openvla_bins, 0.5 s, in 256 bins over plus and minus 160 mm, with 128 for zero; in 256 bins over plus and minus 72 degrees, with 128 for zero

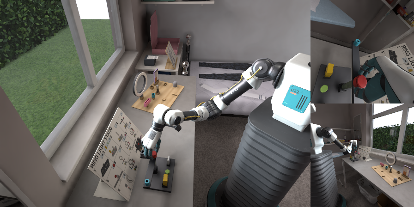R -8 254 996, 5 77 63, -62 52 -59, 34, tips 15 23 124, 24 71 126, 7 71 125, -10 40 62, -22 40 56. Base. Camera 1002, -4 -78 -63

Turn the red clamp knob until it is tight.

128 128 127 125 92 100 89 128 128 128 128 128 128 128 128 128 128 128 129 128 128 130 128 128 128
